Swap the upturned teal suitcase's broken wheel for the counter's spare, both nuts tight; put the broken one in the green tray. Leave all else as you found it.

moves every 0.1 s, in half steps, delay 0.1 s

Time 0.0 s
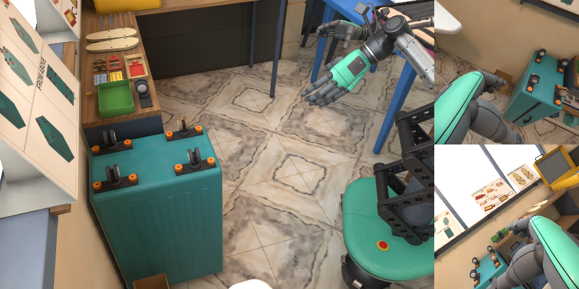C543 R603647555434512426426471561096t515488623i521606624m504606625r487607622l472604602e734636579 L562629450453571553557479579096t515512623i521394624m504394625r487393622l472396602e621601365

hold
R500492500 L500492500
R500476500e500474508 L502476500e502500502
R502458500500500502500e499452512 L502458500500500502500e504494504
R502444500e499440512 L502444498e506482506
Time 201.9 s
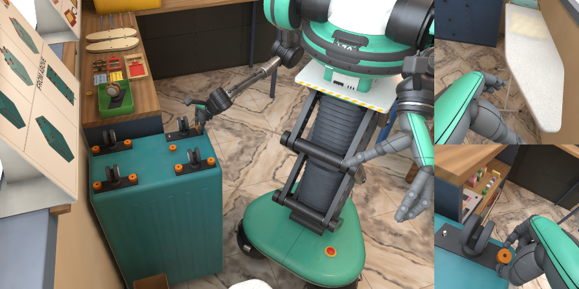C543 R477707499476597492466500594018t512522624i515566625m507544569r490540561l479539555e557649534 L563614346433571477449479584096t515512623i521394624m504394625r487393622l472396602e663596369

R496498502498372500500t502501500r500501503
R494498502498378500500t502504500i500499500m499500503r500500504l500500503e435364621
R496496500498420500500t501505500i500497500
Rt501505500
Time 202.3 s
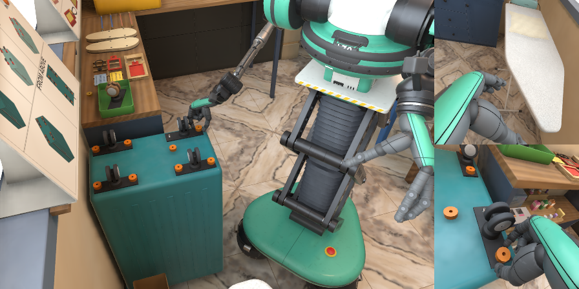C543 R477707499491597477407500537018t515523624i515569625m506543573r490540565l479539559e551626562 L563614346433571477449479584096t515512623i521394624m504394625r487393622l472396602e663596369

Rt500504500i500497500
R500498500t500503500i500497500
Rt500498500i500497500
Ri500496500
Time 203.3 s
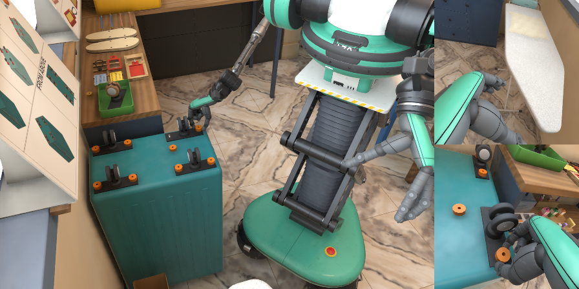C543 R477706499492597476405500532013t515525624i515563625m506543574r490540566l478539559e548621565 L563614346434571477449479583096t515512623i521394624m504394625r487393622l472396602e663596369

R500500500500502500500r500500497
R500500500500540500500t501513497i502487496m500500497r500500497l501500497
R502500500500588500500m500500497r500500497e555598424
R504500496500618500500m500500497r500500497l500500498e549626386
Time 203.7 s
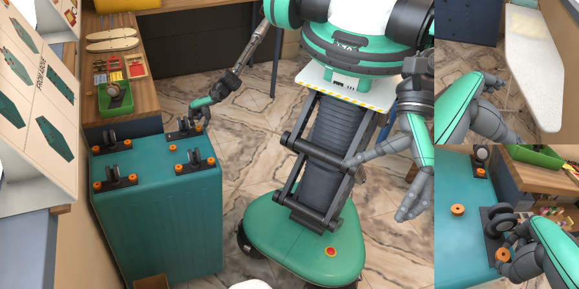C543 R476707499490597476408500540010t515527624i516560625m506543571r490540563l479539556e550624563 L563614346434571477449479584096t515512623i521394624m504394625r487393622l472396602e663596369

R504500494500626500500t502514496i502489496m500500497r500500497l500500498e499614382
R502500494500628500500e461598386
R500500494502628500500m500500497r500501497l500501498e441580386
R498498494502614500500
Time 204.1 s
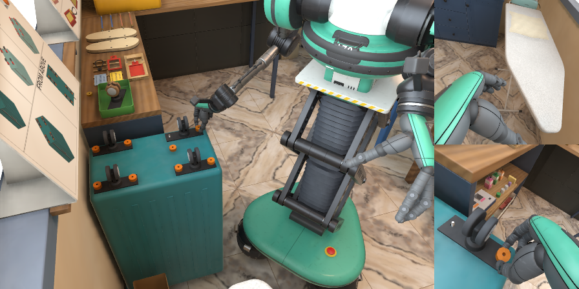C543 R477707499475596491469501595010t513527624i516561625m506544567r491540559l479539554e553646541 L563614346433571477449479583096t515512623i521394624m504394625r487393622l472396602e663596369

R494496494502596500500t504514497m500500497r499501498l500501498e485552369
R494498496500584500500t505512497e517542333
R498498498500562500500t503506499i501494498m500500499l500501500e522526351
R500500498t501499500i500499500m500500502r501500501l500500501
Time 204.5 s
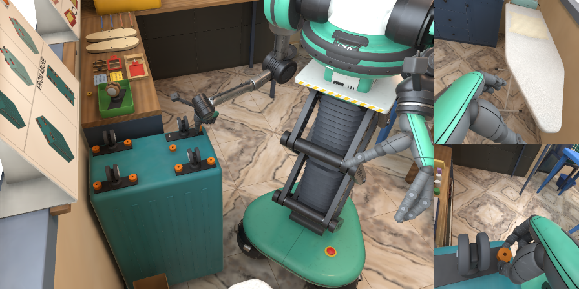C543 R477706499476597509538501593009t511528623i516562625m506544564r490541557l479541552e550657514 L563614346434571477449479583096t515512623i521394624m504394625r487393622l472396602e663596369

R496498502502478502500t500498500i500500499m500500502e503496536
R496498506502422502500t500497500i500500499e515478623
R500500508500386500500t500497500i500500499
R502502506500374498500t500496500i500501500
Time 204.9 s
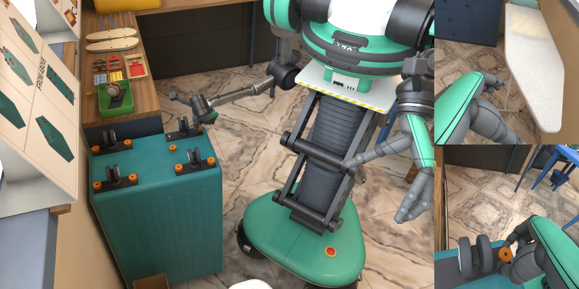C543 R476706499475596508528500596012t512527623i516564625m506543566r491541558l478541552e553657516 L563614345434571477449479584096t515512623i521394624m504394625r487393622l472396602e663596369

R500500504500372498500
R498498504500370500500e503394658
R496498504500370500500t501500500i500503500m500500502r499499502l501499502
R494498504498372500500t503500501i499502501m500500507r499499506l500499504e442358635
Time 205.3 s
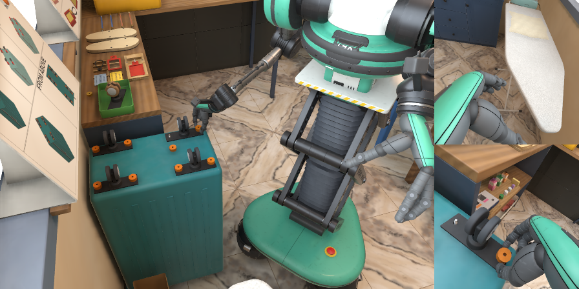C543 R477707499479597486444499583016t512523623i516565625m506544566r491541558l478541552e557641546 L563614345433571477449479583096t515512623i521394624m504394625r487393622l472396602e663596369

R496496502498402500500t503504501i500498501m500500508r499500508l500499507
R498496500498450500500
Rt500505500i500494500
Rt500505500i500494500r500500501
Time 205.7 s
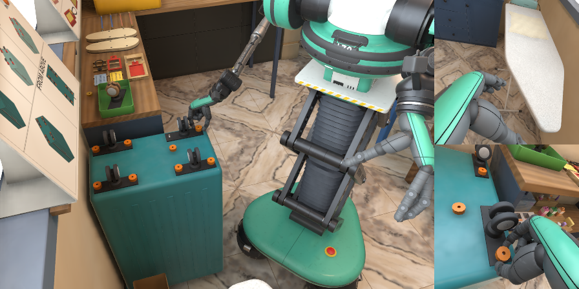C543 R477707499492597476405500531014t515526624i516565626m506543573r490540565l478539559e548620565 L563614346434571477449480584096t515512623i521394624m504394625r487393622l472396602e663596369

R498498500498502500500t500501500i500493500
Rt501504499i501494498r500500499
R500500502500532500500t502510497i502490496m500500498r500500497l501500498
R502500500500580502500t502516495i503486494m500500497e553592432
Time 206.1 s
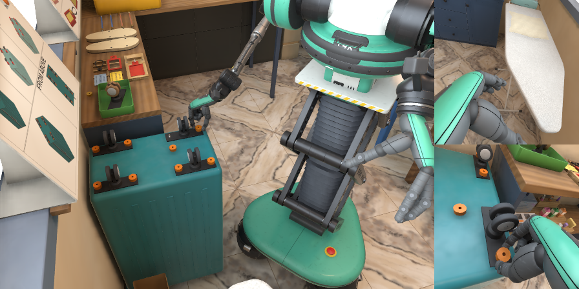C543 R477706499492597475405500531011t514526625i515562627m506543574r490540566l478539560e548620565 L563614346434571477449479583096t515512623i521394624m504394625r487393622l472396602e663596369

R504500496500616502500i502488496r500500497l501500497
R504498494500626500500t501517496i501488496m500500497r500500497l501500497e511620379
R502498494500628500500t503516496m500500497e463598385
R498498496502628500500i502486495m500500497r500500497l500500498e435578391
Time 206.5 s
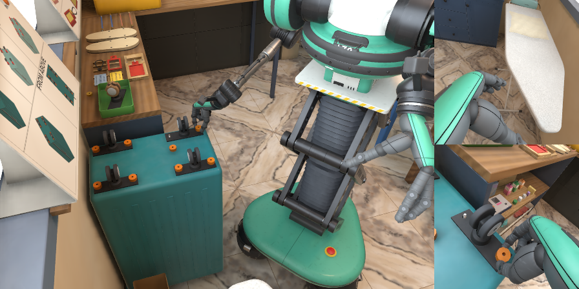C543 R477707499478596485445501584009t513528624i516561625m506544571r490540562l479539557e557641547 L563614345433571477449479583096t515512623i521394624m504394625r487393622l472396602e663596369

R498498496502618500500m500500497r500500497l500500498
R496496496502600500500e479554375
R494496496500586500500t506515496m500500497r500501497l500501498e511546341
R496498498500566500500t504508499i501492498m500500499r500500499l500500499e522528345
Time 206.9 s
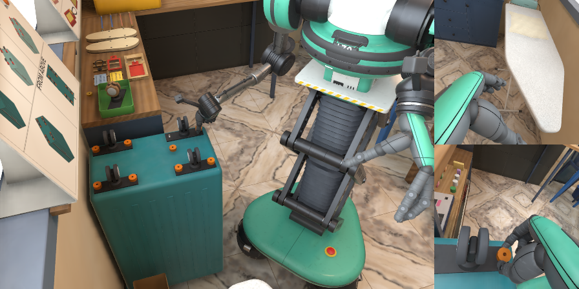C543 R477707499475597505522500598009t512528624i516561625m506544567r490540559l479539554e549654524 L563614346434571477449479583096t515512623i521394624m504394625r487393622l472396602e663596369

R500500498502536500500t501500500i500499500m500500501r500500501l500500501
R496498502502488502500t501498500i500500499e502498512
R496498506502432502500t500497500i500500499e511484610
R498500508500392500500t500497500i500500499
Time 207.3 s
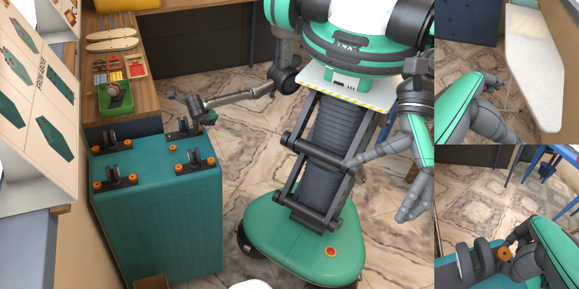C543 R477706499477597512545500589011t512528624i516565626m506544567r490540559l478540554e552658507 L563614345434571477449479583096t515512623i521394624m504394625r487393622l472396602e663596369

R502500506500376498500t500497500i500501500
R500500504500372498500t501495500i499506500m500500502r500500502l500500502
R498498504500372500500t502496500r500500504l500499503e509398658
R496498504500372500500t502499500m500501503r500500504l501499504
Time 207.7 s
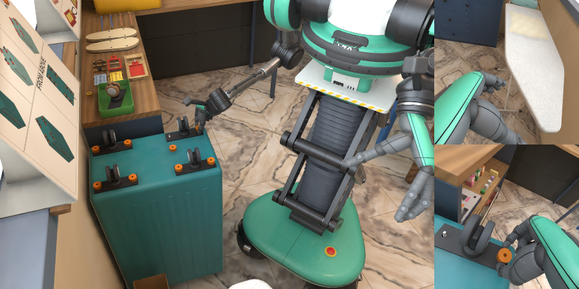C543 R476707499476597492468500595016t512524624i516566625m506544568r490540560l478540555e557648537 L563614346433571477449479584096t515512623i521394624m504394625r487393622l472396602e663596369

R496498504498372500500t502502500m500500502r500501503e450360640
R496498502498394500500t501506500i499496500m500500505r500500503l500500502
R498496500498440500500i500496500
Ri500496500
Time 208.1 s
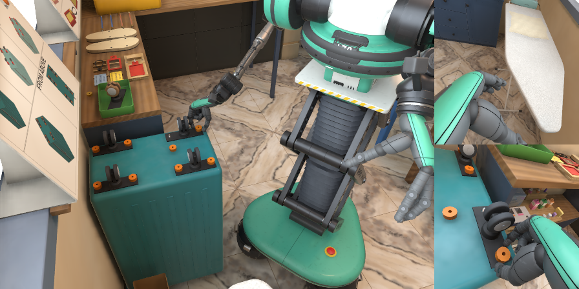C543 R477707499490597477408500539018t515524624i515569625m507544571r490541565l479539559e550624563 L563614346433571477449479584096t515512623i521394624m504394625r487393622l472396602e663596369

R498498500t500503500i500495500
Rt500503500
Rt500501500i500495500
Rt500501500i500497499
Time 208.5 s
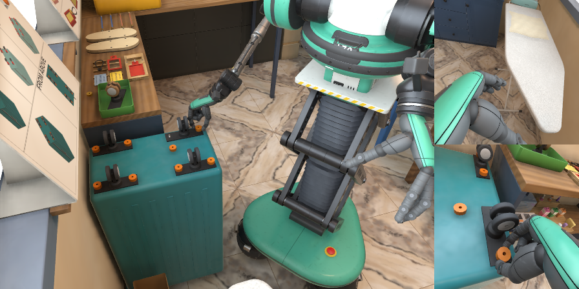C543 R477707499492597476405500531012t515527624i515564626m507544574r490540566l478539559e548621565 L563614345433571477449479583096t515512623i521394624m504394625r487393622l472396602e663596369

Rt501507499i501493498m500500498r500500499l501501499
Rt501513496i502489496m500500497r500500497l501501497
R500500500500522500500t501515496i502488496
R502500500500568500500t501516496i502487496m500500497r500500497e546576444
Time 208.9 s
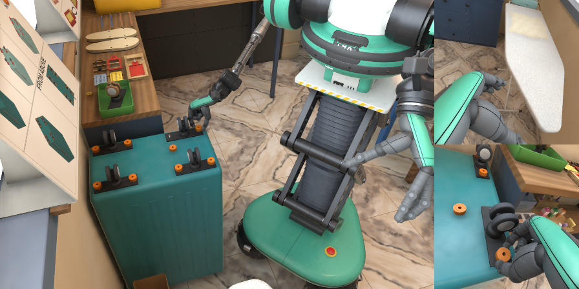C543 R477707499492597476405500532010t515528624i515562625m507544572r490540564l479540557e548621565 L563614346434571477449479583096t515512623i521394624m504394625r487393622l472396602e663596369

R502498500500608502500m500500497r500500497l500500498e558618398
R504500496500626500500t502515496m500500497l500500498e523622379
R502500494500628500500m500500497r500500497l500501498e473604383
R500500494500628500500e441584390
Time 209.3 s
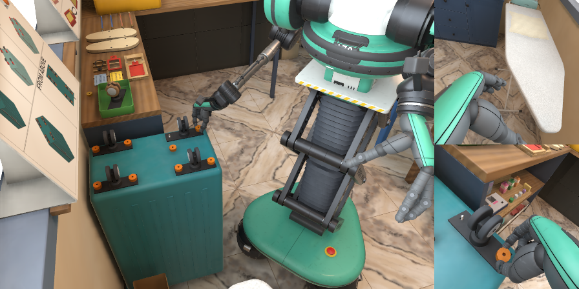C543 R477707499478597486451501587010t514528624i515562625m507544569r491540561l479540555e557639549 L563614345433571477449479583096t515512623i521394624m504394625r487393622l472396602e663596369

R498498496502620500500t503515496m500500497r500500497l500501498e447570386
R498498496502604500500e473558377
R494498496502590500500t505515496m500500497r499501498l500501498e508548346
R496498498500572500500t504510498i501492498m500500499r500501499l500500499e523532335
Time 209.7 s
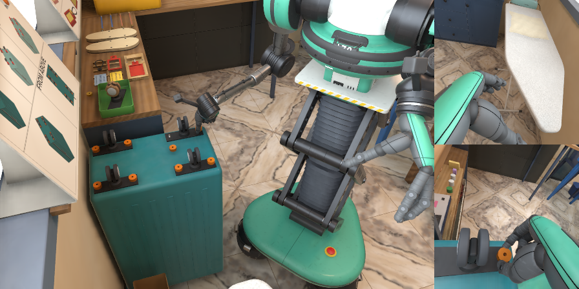C543 R477707499475597506526500597010t512528624i515562625m507544566r491540558l479541553e548654526 L563614346434571477449479583096t515512623i521394624m504394625r487393622l472396602e663596369

R500500498500542500500t502502500i500498500m500500501r500500501l500500501
R498500502502500500500t501498500i500500499e505502486
R496498506502444500500t500497500i500500499e508486592
R498500508500398500500t500497500i500500499
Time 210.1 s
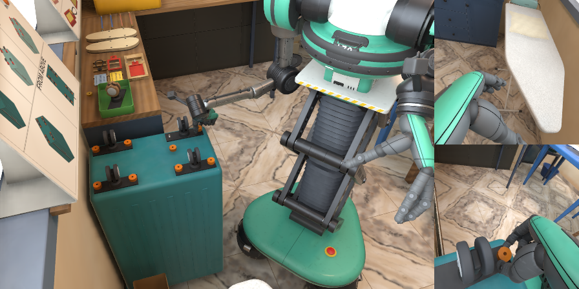C543 R477707499477597511543500590012t512528624i515565625m507544566r491540558l478541553e552658506 L563614345434571477449479583096t515512623i521394624m504394625r487393622l472396602e663596369

R502500506500376500500t500497500i500501500
R502500504500372500500t500496500i500503500
R500498504500370500500t499496500e511402662
R498500504500370500500t500498500i500502500
